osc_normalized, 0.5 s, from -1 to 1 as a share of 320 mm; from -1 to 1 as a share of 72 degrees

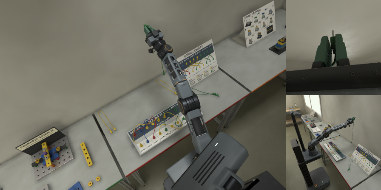R 795 -145 653, 94 0 35, -2 100 5, 12. Base. Camera -36 318 1287, 55 -22 -81, -54 -83 -13

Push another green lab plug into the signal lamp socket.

[0.056, 0.135, -0.335, -0.080, 0.189, 0.022, 1.00, 0.000, 0.000, 0.000]
